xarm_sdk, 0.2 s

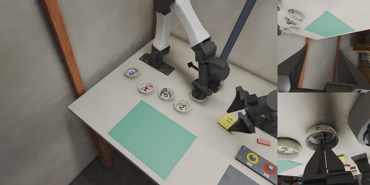R 112 -9 23, 8 30 -95, -93 38 4, 4. L 259 170 161, 38 -68 -63, 88 48 1, 75. Camera 777 185 831, -47 -40 -78, -65 76 -1
right.set_servo_cartesian([112.4, -9.3, 22.5, 177.4, 17.9, -112.9])
right.set_gripper_position(40)
left.set_servo_cartesian([259.4, 169.9, 160.7, 179.2, 51.0, 118.0])
left.set_gripper_position(850)

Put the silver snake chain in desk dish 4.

right.set_servo_cartesian([112.4, -9.4, 22.6, 177.5, 17.9, -112.9])
right.set_gripper_position(154)
left.set_servo_cartesian([259.3, 169.8, 160.5, 179.2, 51.0, 118.0])
